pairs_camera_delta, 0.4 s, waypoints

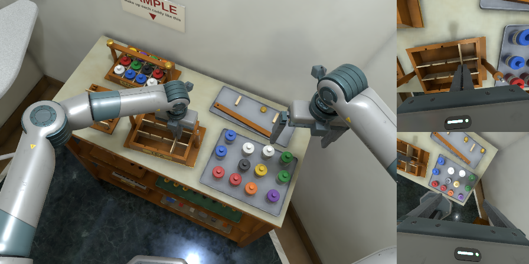R 269 23 848, -4 43 90, 100 8 0, 128. L -75 9 1127, -4 43 90, 96 28 -9, 3. Base. Camera 1087, 3 -43 -90

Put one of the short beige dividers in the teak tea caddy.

R: position x=-1 y=+0 z=+0 rotation rx=+0.1 ry=+0.1 rz=+0.0 | L: position x=+0 y=+5 z=+11 rotation rx=+0.0 ry=+0.1 rz=-0.5 grip=-3 | base forward=-1 left=+0 turn_left=+0.0
